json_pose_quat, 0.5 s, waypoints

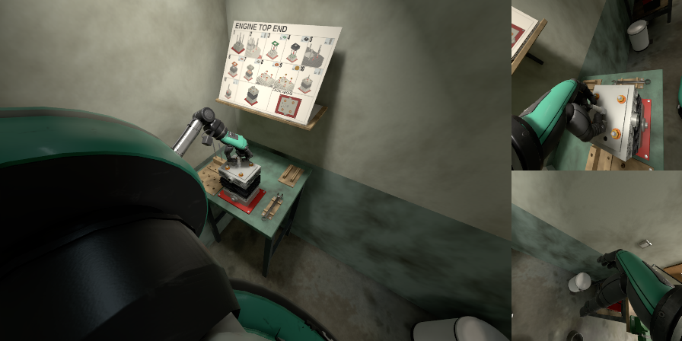R 379 -439 533, 0 0 -100, 100 0 0, 96, tips 15 -12 123, 21 106 124, 4 106 125, -13 107 122, -28 104 102. L 394 459 208, 0 0 -100, -74 67 0, 9, tips 17 -30 106, 18 -64 108, 6 -43 74, -10 -41 66, -22 -39 59. Base. Head 43 45. Camera 61 56 678, 52 48 -71, 68 -73 0
{"right": {"position": [0.379, -0.439, 0.533], "rotation": [0.000, -0.707, -0.707, 0.000], "gripper": 0.096, "thumb": [0.015, -0.012, 0.123], "index": [0.021, 0.106, 0.124], "middle": [0.004, 0.106, 0.125], "ring": [-0.013, 0.107, 0.122], "little": [-0.028, 0.104, 0.102]}, "left": {"position": [0.394, 0.459, 0.208], "rotation": [0.001, 0.404, -0.915, 0.002], "gripper": 0.009, "thumb": [0.017, -0.030, 0.106], "index": [0.018, -0.064, 0.108], "middle": [0.006, -0.043, 0.074], "ring": [-0.010, -0.041, 0.066], "little": [-0.022, -0.039, 0.059]}, "base": [0.000, 0.000, 0.000], "head": [0.751, 0.784]}

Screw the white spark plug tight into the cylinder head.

{"right": {"position": [0.378, -0.440, 0.533]}, "left": {"position": [0.390, 0.461, 0.208], "rotation": [0.001, 0.786, -0.618, 0.000], "thumb": [0.018, -0.030, 0.106], "middle": [0.007, -0.044, 0.074], "little": [-0.022, -0.039, 0.060]}}
